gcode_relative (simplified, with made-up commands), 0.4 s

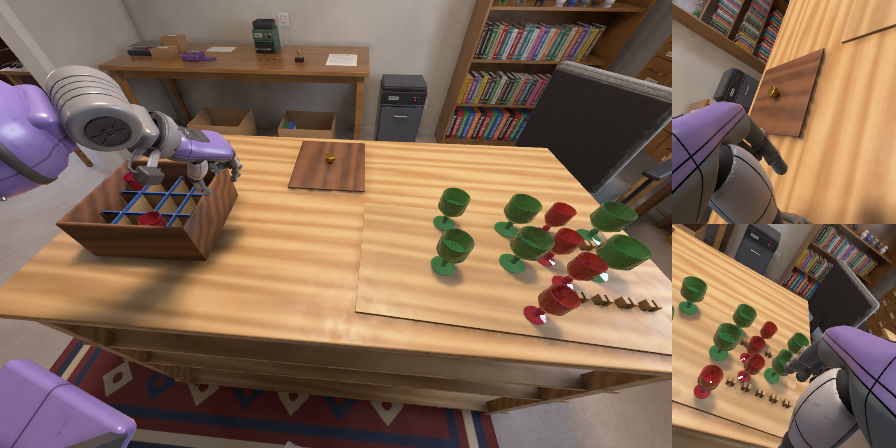R 345 -340 290, 0 0 -100, 100 0 0, 96, tips 15 -12 123, 21 106 124, 4 106 125, -13 107 122. L 461 380 145, 13 28 -95, -91 42 0, 27, tips 15 -17 125, 15 -76 126, 6 -43 74, -10 -40 66. Base. Head 20 48. Camera 171 27 457, 63 23 -74, 34 -94 0

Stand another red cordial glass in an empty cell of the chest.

T2 G91 G1 X1.6 Y-117.9 Z-0.3 A-5.3 B2.6 C-1.2 S27.7
